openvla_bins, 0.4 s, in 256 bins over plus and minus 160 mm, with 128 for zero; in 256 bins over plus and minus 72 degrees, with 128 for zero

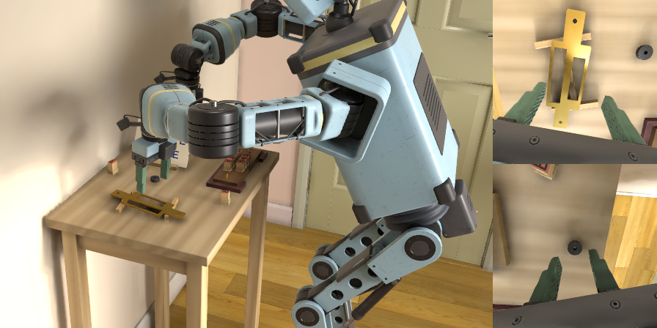R -174 -115 1934, -4 88 47, 2 -47 88, 39. L -227 40 1600, -11 87 48, 54 -36 77, 78. Base. Camera 863, 5 -88 -46

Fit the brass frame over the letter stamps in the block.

128 128 128 128 128 128 90 118 136 123 128 124 121 181 128 128 128
